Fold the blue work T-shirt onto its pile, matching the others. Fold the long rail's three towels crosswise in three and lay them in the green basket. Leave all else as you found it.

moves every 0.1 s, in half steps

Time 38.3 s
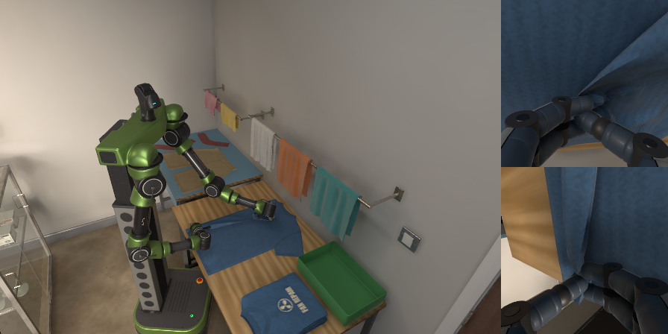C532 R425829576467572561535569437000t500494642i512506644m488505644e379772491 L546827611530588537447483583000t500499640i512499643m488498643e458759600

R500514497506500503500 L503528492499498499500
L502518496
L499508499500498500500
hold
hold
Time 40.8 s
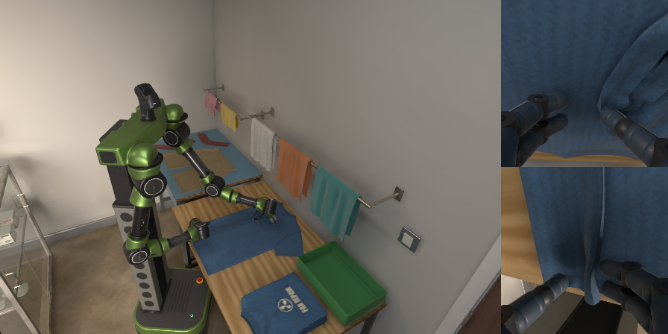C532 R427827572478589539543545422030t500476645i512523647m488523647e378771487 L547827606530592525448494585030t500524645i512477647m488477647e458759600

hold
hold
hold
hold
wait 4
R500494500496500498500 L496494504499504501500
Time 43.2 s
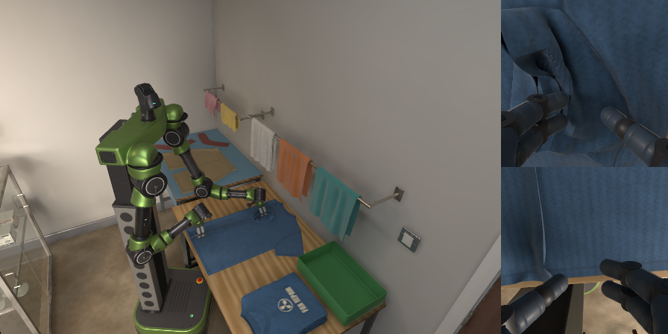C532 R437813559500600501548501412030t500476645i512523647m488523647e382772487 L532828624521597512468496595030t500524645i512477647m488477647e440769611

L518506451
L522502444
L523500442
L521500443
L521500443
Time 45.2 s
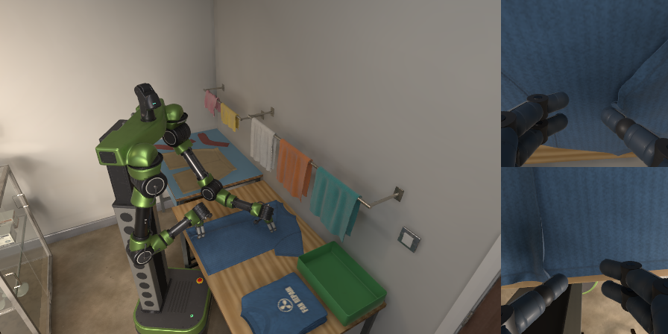C532 R438813558500600500548500412030t500476645i512523647m488523647e382772487 L545820583532593517467494594030t500524645i512477647m488477647e455759593

L492482497
hold
hold
L499498501
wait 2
B503497500
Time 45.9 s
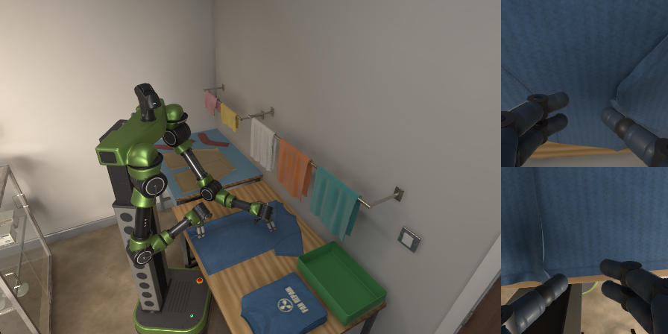C532 R438813558500600500548500412030t500476645i512523647m488523647e382772487 L544818583533593518467494594030t500524645i512477647m488477647e453760593

B512489500
B524478500
B533470499
B538466499
B536467499
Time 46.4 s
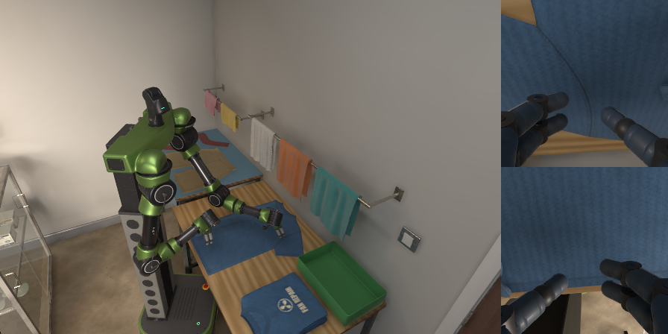C532 R453813543500600500548500412030t500476645i512523647m488523647e394772475 L559818567533593518467494594030t500524645i512477647m488477647e466760580

B529474500
B517485500
hold
L488494511
hold
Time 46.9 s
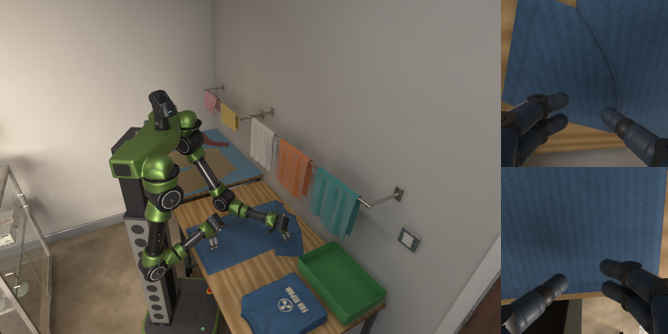C532 R458813538500600500548500412030t500476645i512523647m488523647e403772466 L564818562533593518467494594030t500524645i512477647m488477647e473761573

hold
hold
hold
hold
hold
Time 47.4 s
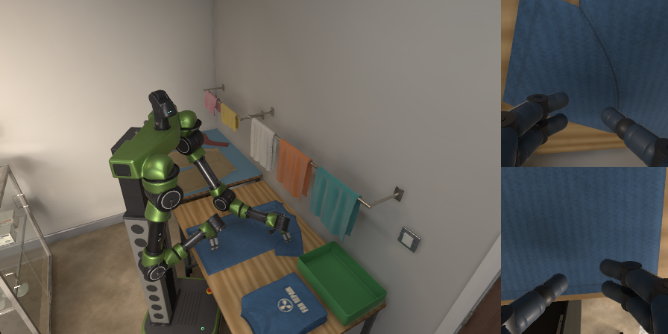C532 R459813538500600500548500412030t500476645i512523647m488523647e402772467 L565818561533593518467494594030t500524645i512477647m488477647e474760572

hold
hold
hold
hold
hold
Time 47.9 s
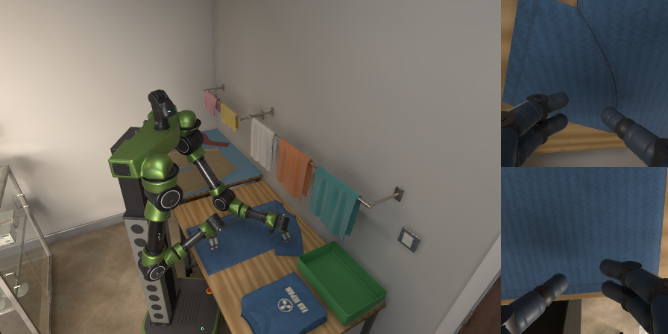C532 R458813538500600500548500412030t500476645i512523647m488523647e402772467 L565818562533593518467494594030t500524645i512477647m488477647e474760572

L500496503496496496500
R499500499 L500494506493490490500
R499500496 L501494507489486485500
R499500493 L504492507488482481500
R499498493 L507490510485478478500
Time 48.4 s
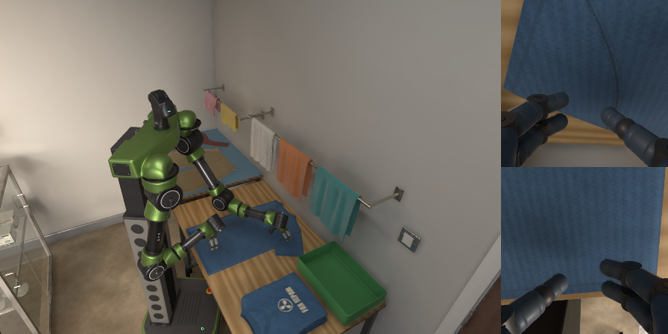C532 R458813537500600500548500412030t500476645i512523647m488523647e402772467 L565817563540591515459503591030t500524645i512477647m488477647e472761574

R499498493 L508488512483474475500
R499500493 L506486516480470472500
R500500492 L508484517479468471500
R500500492 L506482519479466471500
R500500492499500499500 L505482520479466474500
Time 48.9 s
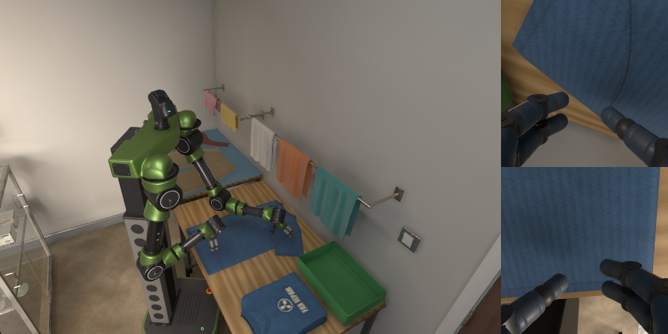C532 R459813535500600500548500412030t500476645i512523647m488523647e401771467 L568814566554583513443525578030t500524645i512477647m488477647e468764577

R499500490 L505480520479466474500
R499500490 L503480519479466474500
R499500490 L502478520479464474500
R499502490 L500480521479464474500
R501502489 L500480521480464475500
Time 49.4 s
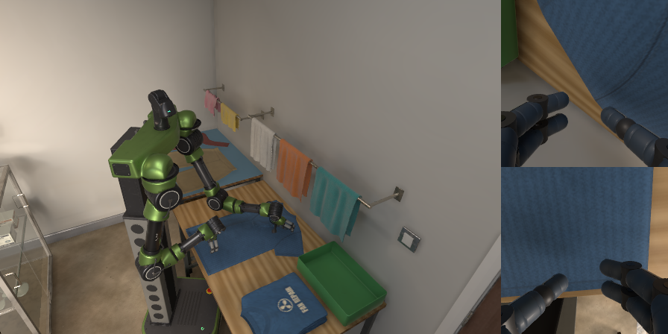C532 R459813533500600500548500412030t500476645i512523647m488523647e399771467 L569810570565574516432548556030t500524645i512477647m488477647e464767581

R501502489 L500480521478464476500
R499500490 L498482521478462476500
R499500490 L496482522478462479500
R499502490 L495482521478462479500
R499502490499500499500 L495484518478462479500
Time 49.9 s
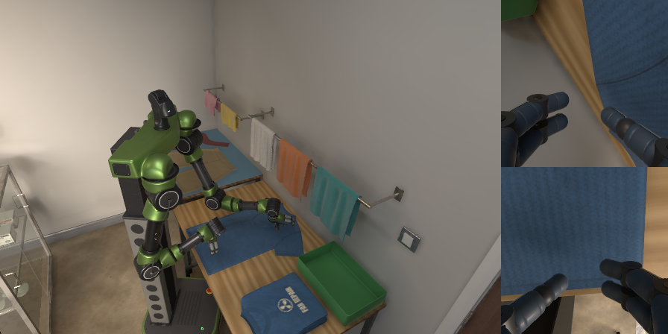C532 R459814531500600500548500412030t500476645i512523647m488523647e397771467 L569806575571566524430566527030t500524645i512477647m488477647e461769583

R499502490 L494488517477462480500
R499502490 L494488517478460482500
R501502489 L492490515477460483500
R501502489 L491492514478460485500
R501502489 L488494511477460486500
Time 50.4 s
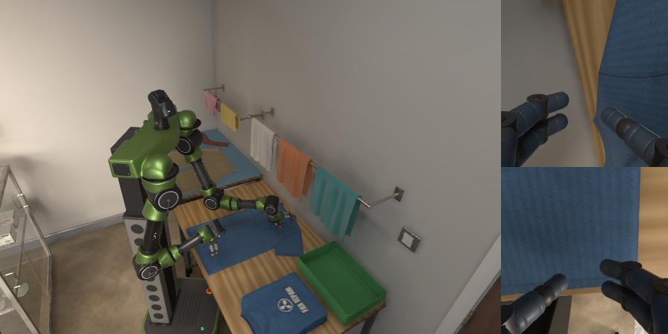C532 R460814528501600499548499412030t500476645i512523647m488523647e396770467 L568804578571562534435576495030t500524645i512477647m488477647e458770585

R499502490 L488498508477460486500
R499504490 L488500505476458489500
R499504490 L489502502476458489500
R499504490 L489504499478458490500
R499504490 L489506497476460492500
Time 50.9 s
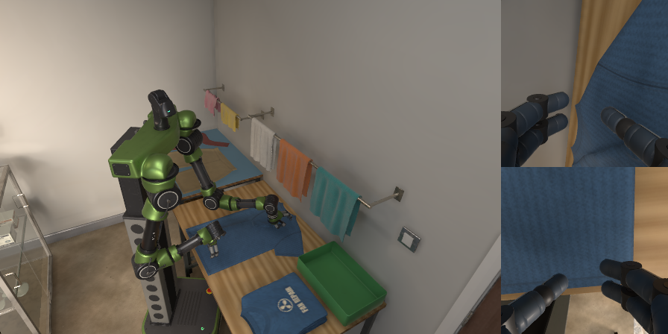C532 R460815526501600499548499412030t500476645i512523647m488523647e394770467 L565805579563563544448577464030t500524645i512477647m488477647e458770585

R499504490497500500500 L490508492475460490500
R499504490 L493508490475460490500
R499504490 L495510488475458490500
R499504490 L498510489473460492500
R499506490 L498512486473460492500
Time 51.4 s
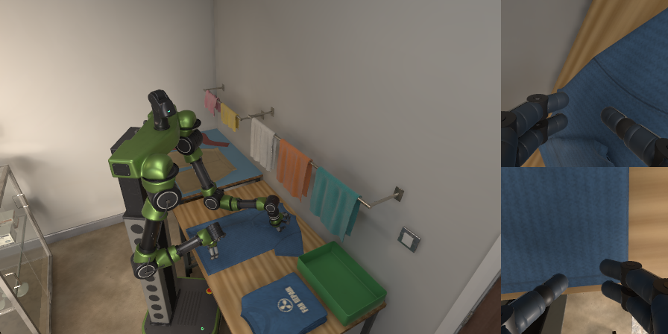C532 R460816524501600498548498412030t500476645i512523647m488523647e393769468 L564807577553568550468571437030t500524645i512477647m488477647e458770585

R498506489 L501514483472460493500
R498506489 L502514479472460493500
R499504490 L504514478472460493500
R498504491 L505514476472462493500
R498506491 L507516475471462494500
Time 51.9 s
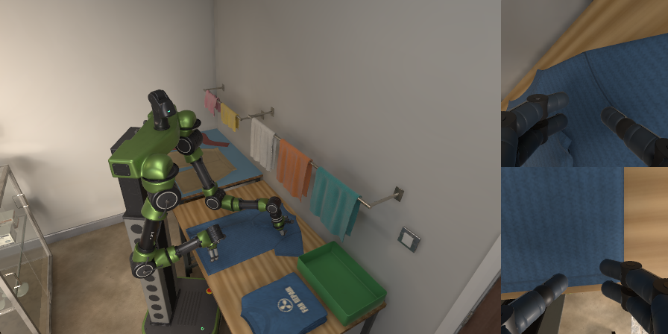C532 R460817521501600498548498412030t500476645i512523647m488523647e391769468 L565810572542576549493557418030t500524645i512477647m488477647e461769584

R498506491499500499500 L508516473472462496500
R498506491 L508516471470462497500
R498506491 L510516466470462497500
R498506491 L512516465469462496500
R500506492 L513516464469462499500
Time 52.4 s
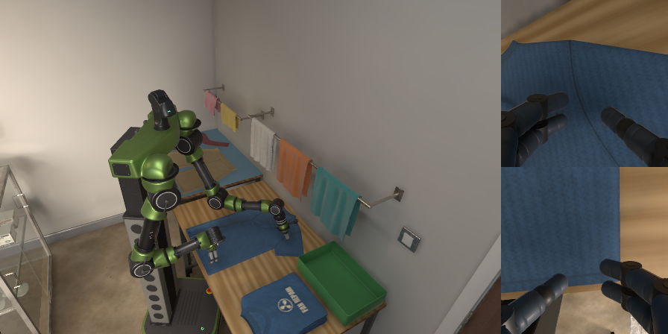C532 R460819519501600497548497412030t500476645i512523647m488523647e390768469 L567815565530586542518538409030t500524645i512477647m488477647e464767583

R499506493 L513516464469462499500
R499506493 L515514460467462500500
R499506493 L515514462470466500500
L510510472477476499500
hold
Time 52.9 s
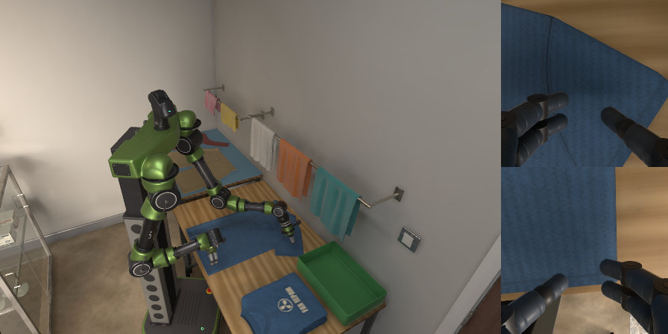C532 R460820518501600497548497412030t500476645i512523647m488523647e389768469 L570818558521593530540520411030t500524645i512477647m488477647e468765582

hold
R497500500
L497498500500500500500
hold
hold
R499500499 L506502486490488501500
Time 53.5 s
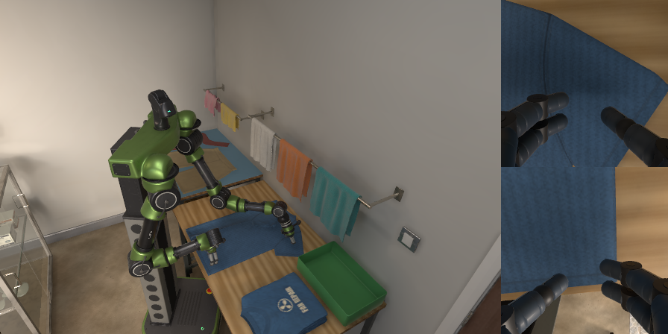C532 R460820518501600497548497412030t500476645i512523647m488523647e389768469 L570818557521593529541519411030t500524645i512477647m488477647e468765582

R499504496 L511508471480476502500
R499506493 L517510460470466503500
R498508491 L520512457469464504500
R496510490 L524516462469466507500
R496516490 L527526470473470511500
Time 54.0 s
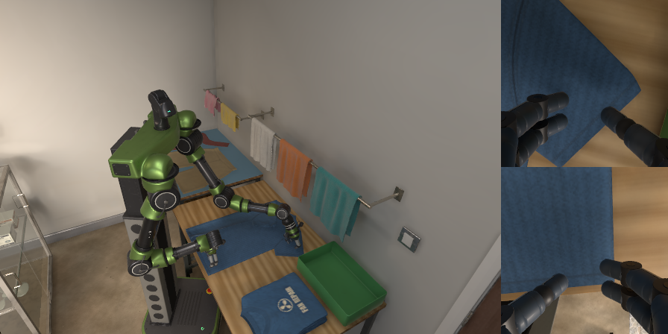C532 R460822516501600497548497412030t500476645i512523647m488523647e388768470 L574821549512598514561504421030t500524645i512477647m488477647e473762580

R498526489 L531534480478474515500
R499536490499500499500 L532540490482478519500
R499538490 L529538496486482518500
R499534493 L523532498489486515500
R496522496 L513520499492492510500
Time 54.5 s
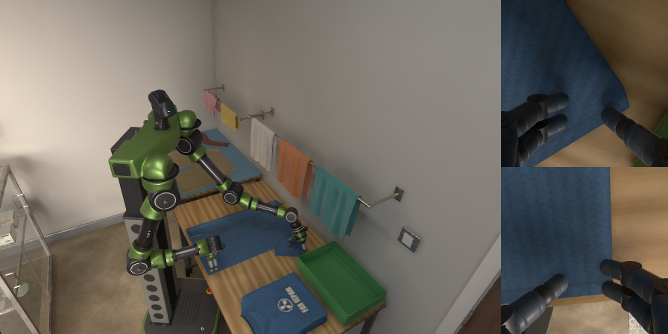C532 R460829514501600497548497412030t500476645i512523647m488523647e386767471 L580829546498600504571504430030t500524645i512477647m488477647e486753579

R496510498 L506508500496496504500
R497502500
hold
hold
hold
R499502501 L497502500
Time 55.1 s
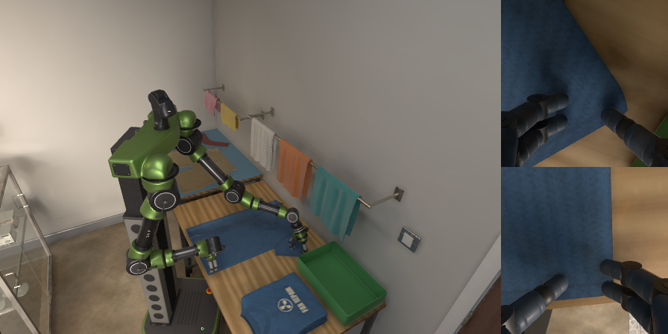C532 R459830514502600497548496412030t500476645i512523647m488523647e386767471 L581830546497600502572504431030t500524645i512477647m488477647e489751578

R499504501 L497506500
R499504501 L497508500
R499506501 L499508501
L499508501
R497506500 L499506501
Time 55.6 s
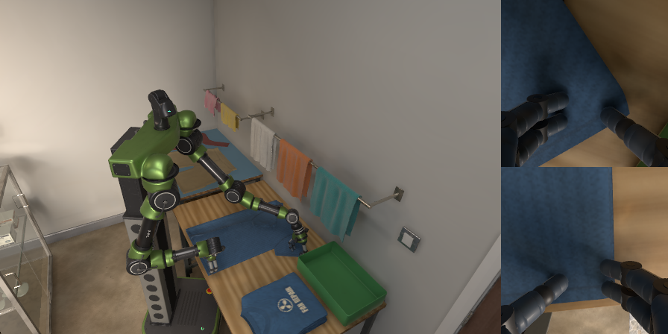C532 R459831514502600497548496412030t500476645i512523647m488523647e386767471 L581832546497600502572504431030t500524645i512477647m488477647e489751578

R499506499 L497508503
R500506500
R500506500 L497506503t500501501
Li500501500
R499504501t500506499i500495499m500495499 L496506504t500495499i500506499m500506499
R497504503t500514496i500489497m500489497 L494506505t500487496i500512497m500512497
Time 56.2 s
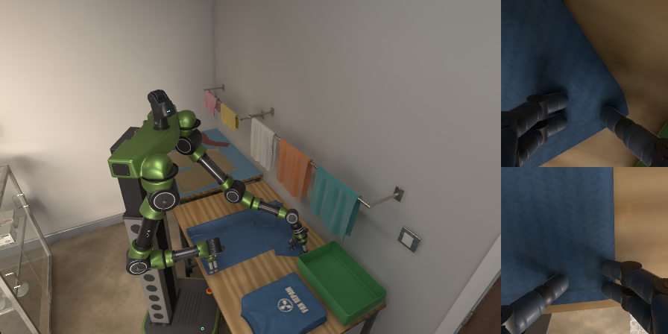C532 R459832514502600497548497412030t500476645i512523647m488523647e386767471 L581832546498600502572503431029t500523645i512477647m488477647e489750578

R497504506t500524490i500481493m500481493 L493506507t500478490i500519493m500519493
Rt500529485i500476490m500476490 L491504505t500474487i500522491m500522491
R497500506t500520490i500482493m500482493 L493502504t500483492i500516494m500516494
R494500505t500508498i500491498m500491498 L493500504t500494499i500507498m500507498
R494502505t500505499i500494499m500494499 L494502505t500499502i500502501m500505500
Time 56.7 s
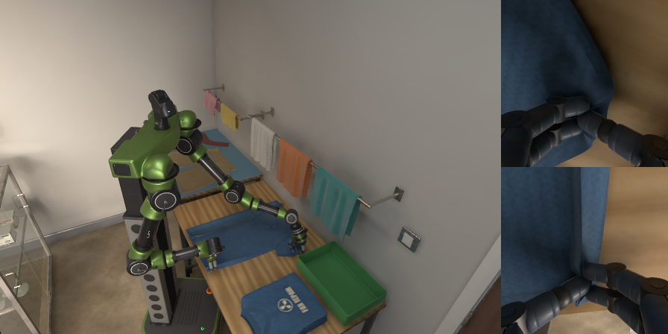C532 R459832515502600497548496412000t500495639i512507642m488507642e386767470 L580833547497600502572504431000t500503637i512496641m488492642e488752579

R494504505t500505499i500494499m500495499 L494504505t500500502i500501501m500504500
R496506504t500504500i500495499m500495499 L494506505t500501502i500501501
R497508506t500505499i500494499 L493506507t500500501
R497506506i500493498m500494498 L493506507t500499501
R495506507t500508497i500491497m500492497 L493506507t500497500i500502500m500504499
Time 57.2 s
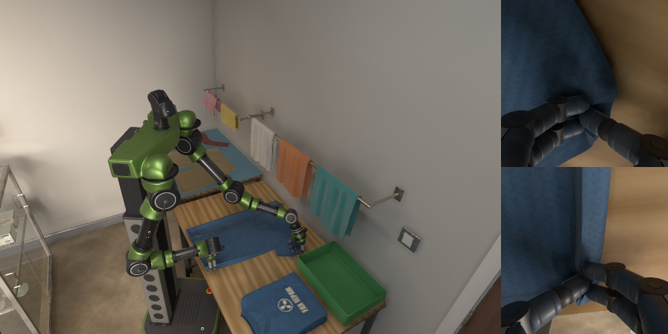C532 R458833516502600497548496412000t500495641i512508644m488508644e387767469 L579833548497600502572503431000t500505640i512496643m488494643e487752579

R495504507t500510495i500489496m500490496 L493506507t500492497i500506498m500508497
R494504505t500514492i500486494m500487494 L491506508t500489495i500509497m500511496
R494504505t500519488i500481491m500481491 L491506508t500484491i500512494m500515493
R494504505t500520487i500480490m500481490 L491506508t500481489i500514493m500517492
R493504507t500521486m500480490 L491506508t500479487i500515492m500519491
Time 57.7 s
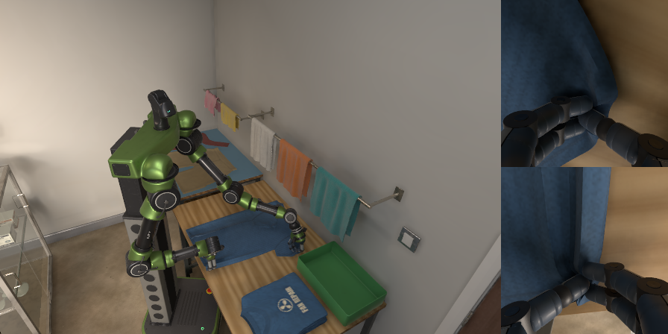C532 R458833517502600497548496412000t500496640i512507644m488507644e387767468 L578833548498600502572503431000t500503640i512498642m488495643e486753580

Ri500480490 L490506507i500515491m500519490
R496504504 Lt500479487i500516491m500519490
Lm500519490
R497506503
hold
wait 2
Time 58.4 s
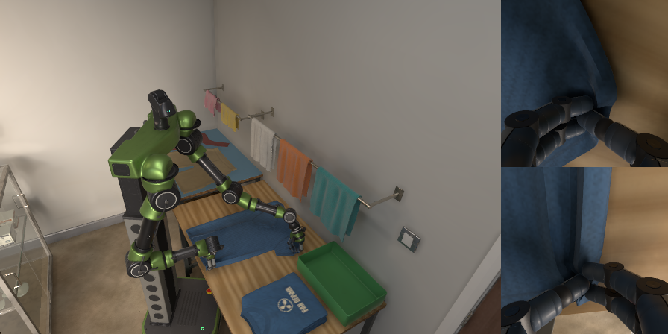C532 R457833517502600497548496412000t500496640i512506643m488506644e387767468 L578833549498600502572503431000t500502640i512499642m488496643e485754580

R497502503 L494498505500500497500
R497498503 L491490508502502493500
R496494504499498501500 L490480512501502489500
R494488505497498500500 L488470514501502486500
R495484507 L488462516501502483500i500516491m500520489
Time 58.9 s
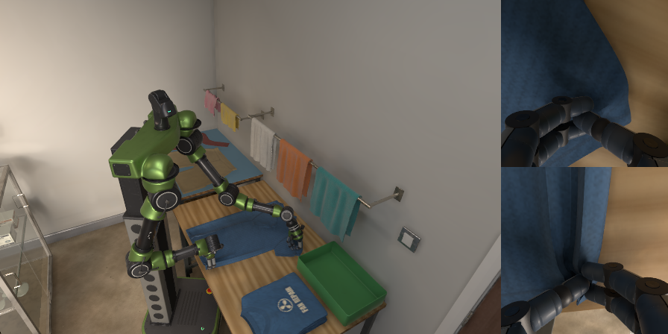C532 R457831518502600496549496413000t500496640i512506644m488506644e387767467 L577829551504600502571499430000t500498639i512499642m488499643e480759582

R494482508497500497500t500522486 L485458519502504482500t500482488i500517490m500518490
R494482508 L483456523502504479500
R494484508497500500500 L485460522501504480500t500508507i500497504m500497504
Li500496504
R497494503 Lt500506506
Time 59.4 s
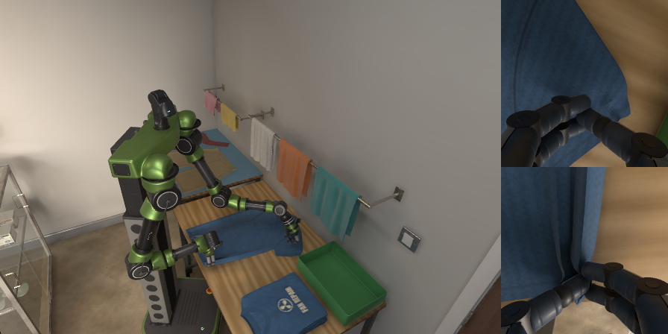C532 R456828519502600494549494413000t500496640i512506644m488506644e388767465 L574822555516599503569491428000t500502643i512497646m488496646e469765585

Lt500496498i500505497m500506497
Lt500494497i500508497m500509496
Lt500501500i500503499m500504498
Lt500504502i500500501m500501500
L497498500t500508502i500496500m500497500
L497500497500502503500t500510503i500493501m500493501
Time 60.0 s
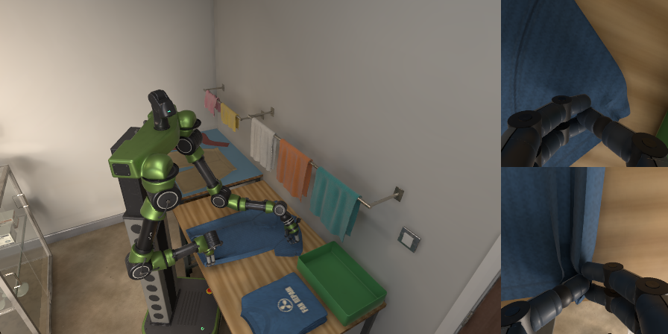C532 R456828519502600494549494413000t500496640i512506644m488506644e388767465 L574822555517599503569491428000t500502643i512497646m488496646e469765585

L497500494501504504500t500517502i500485501m500485501
L499502493501504507500t500510502i500491501m500491501
L498502491501504507500t500513500i500487500m500487500
L498504491502504509500t500505500i500495500m500495500
L496504493502506509500t500510500i500489500m500490500
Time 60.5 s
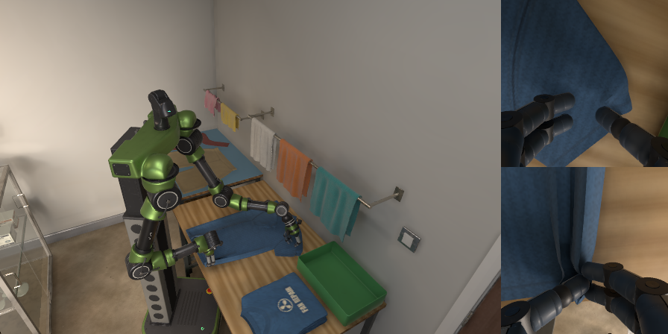C532 R456828519502600494549494413000t500496640i512506644m488506644e388767465 L574823553512599503567494426020t500519645i512482647m488482647e471764584

L496504493502506509500t500505500i500494500m500495500
L497504494501506510500t500508501i500491500m500491500
L497506494501506510500t500505501i500495500m500495500
L500504494501504510500t500508501i500492500m500492500
L500508494501504510500t500506500
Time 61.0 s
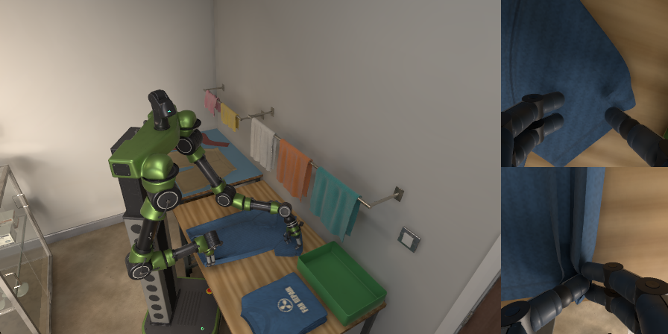C532 R456828519502600494549494413000t500496640i512506644m488506644e388767465 L574824552504600505564501423041t500530646i512472647m488472647e476761583

L500514494500504508500
L502518496498502510500
L500520497
L501518499497500506500
L500518500
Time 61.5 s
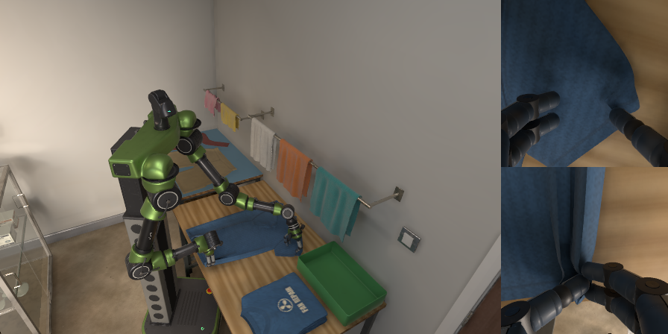C532 R456828519502600494549494413000t500496640i512506644m488506644e388767465 L574828551499600504563504422047t500533646i512469647m488469647e480758582

L499514501497500503500
hold
hold
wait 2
L503500503
L511504506
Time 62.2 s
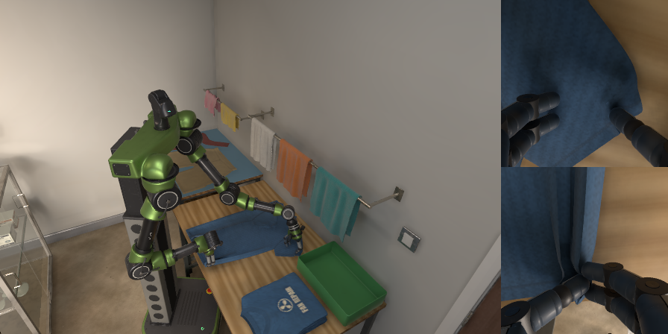C532 R456828519502600494549494413000t500496640i512506644m488506644e388767465 L574830551498600503563503422047t500533646i512468647m488469647e482757582

L512506508
L508508506
L501508504
L500508503
L497508503
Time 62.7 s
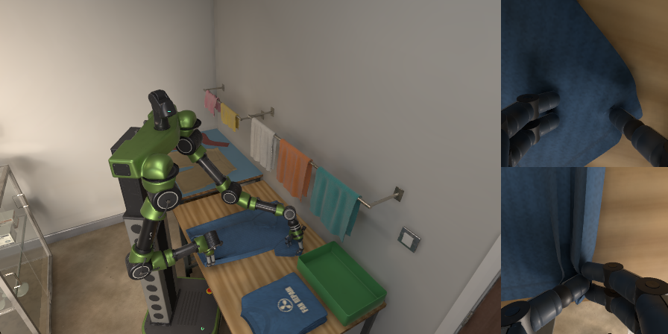C532 R456828519502600494549494413000t500496640i512506644m488506644e388767465 L576831552498600502563503422047t500532645i512468647m488469647e484756582

L497508503
hold
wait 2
Lt500499501i500502500m500501500
Lt500497499i500503499m500504499
L496506504t500491498i500507498m500508498
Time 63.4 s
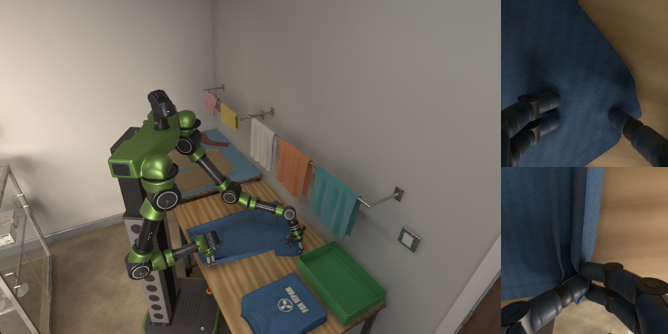C532 R456828519502600494549494413000t500496640i512506644m488506644e388767465 L576832552498600502563502422045t500531645i512469647m488469647e484756582

L494506505t500483496i500513497m500514497
L493504507t500479494i500517496m500517496
Lt500480493i500517496m500517495
L494502505t500488496i500511498m500512497
L496502504t500497500i500504500m500505499
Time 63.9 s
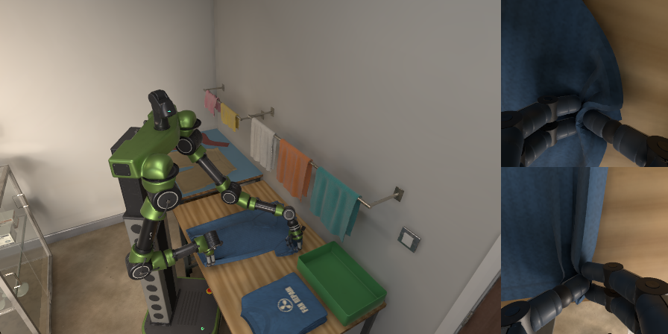C532 R456828519502600494549494413000t500496640i512506644m488506644e388767465 L576833553498600502563503422002t500507638i512488642m488489642e483756582

Lt500508505i500496503m500495503
L494500503t500516507i500489504m500488505
Lt500513506i500490504m500490504
L493504504t500513504i500489503m500489503
L494508505t500509503i500493502m500493502
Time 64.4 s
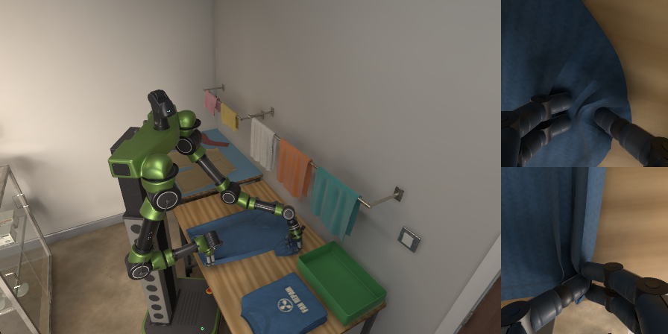C532 R456828519502600494549494413000t500496640i512506644m488506644e388767465 L575832553498600502563503422022t500519644i512480646m488480646e483757583

Lt500509503i500495502m500495502
L494510505t500506503i500498502
L493508504t500497499i500504499m500504499
L491508505t500484494i500514495m500514495
Lt500473487i500523491m500523491
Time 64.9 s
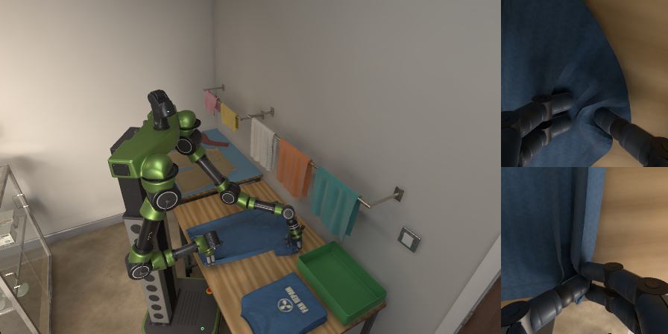C532 R456828519502600494549494413000t500496640i512506644m488506644e388767465 L575832554498600502563503422011t500513642i512485644m488485644e482757583

L494506505t500471485i500524490m500524490
L496502504t500480489m500518493
L496502504t500488495i500512496m500512496
L494504503i500511496
L494504503i500511496
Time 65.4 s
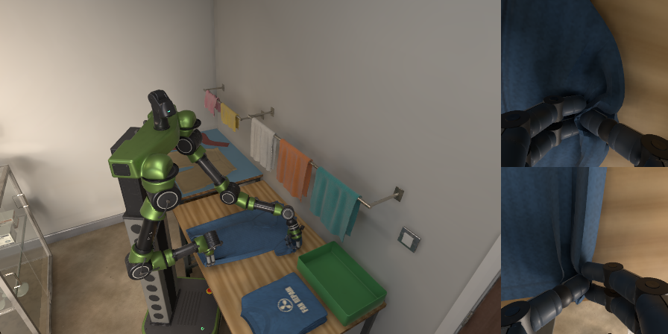C532 R456828519502600494549494413000t500496640i512506644m488506644e388767465 L574833554498600503563503422000t500505639i512493643m488492643e482757583

L494506505t500486493i500512495m500513495
L494508505i500513495
L493508507t500481489i500517492m500517492
Lt500480488i500518491m500518491
L493508507t500479488
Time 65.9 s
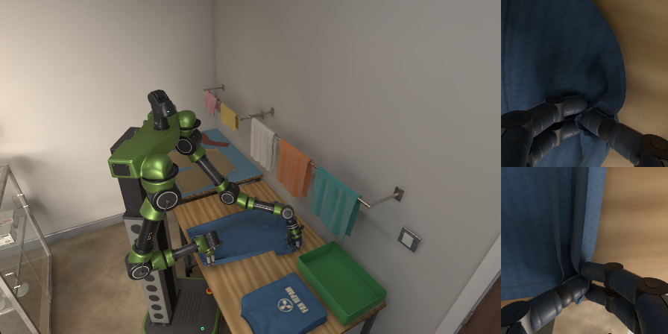C532 R456828519502600494549494413000t500496640i512506644m488506644e388767465 L574833555498600503563503422000t500505640i512494643m488493643e481758584

L493506507
Lm500518491
L491506505
Lt500479487i500518491
Lm500519491
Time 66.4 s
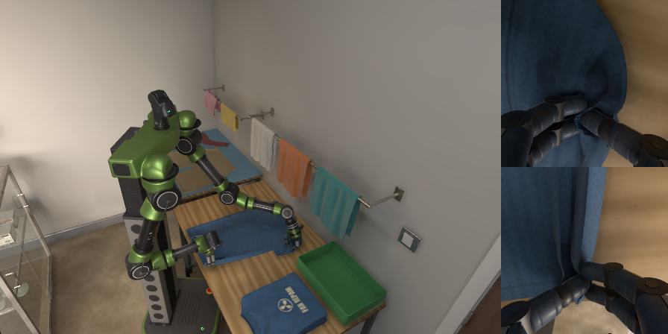C532 R456828519502600494549494413000t500496640i512506644m488506644e388767465 L573833555498600503563503422000t500504640i512493643m488493643e480758584

L494508503
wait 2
L494500505500500497500
L491492508500502494500
R499498501 L488482511501502489500
L490472512501502486500
